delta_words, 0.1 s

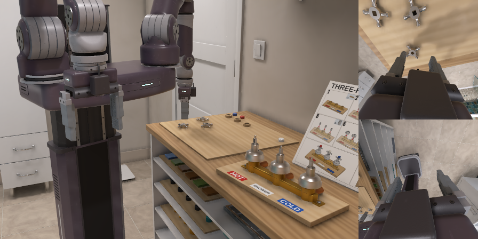R -175 231 709, 0 100 0, -77 0 -64, 94. L 21 418 1471, 0 100 -1, -6 -1 -100, 62. Base. Camera 491, 0 29 96, 100 1 0

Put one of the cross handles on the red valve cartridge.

R right 0 tipaway 0 L left 6 down 3 away 16 cw 1 B500500500
